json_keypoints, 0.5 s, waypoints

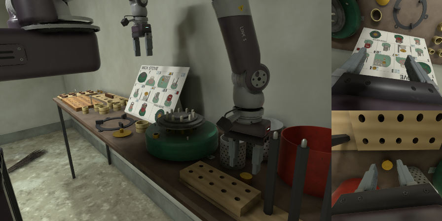R 400 -357 56, -1 0 -100, -18 98 0, 48. L 487 240 338, 0 -1 -100, 0 100 -1, 94. Base. Camera -36 -625 352, 57 77 -28, 80 -60 -6
{"right": {"points": [401.0, -357.3, 176.3, 406.5, -390.2, 56.2, 394.2, -323.6, 56.5]}, "left": {"points": [487.0, 240.5, 457.6, 487.0, 296.5, 337.2, 487.0, 182.6, 338.1]}, "base": [0.0, 0.0, 0.000]}

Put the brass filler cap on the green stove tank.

{"right": {"points": [402.4, -356.5, 154.4, 408.0, -389.4, 34.3, 395.7, -322.8, 34.6]}, "left": {"points": [487.3, 239.4, 457.7, 487.0, 296.4, 337.7, 486.9, 182.4, 337.7]}, "base": [0.4, 0.0, 0.001]}
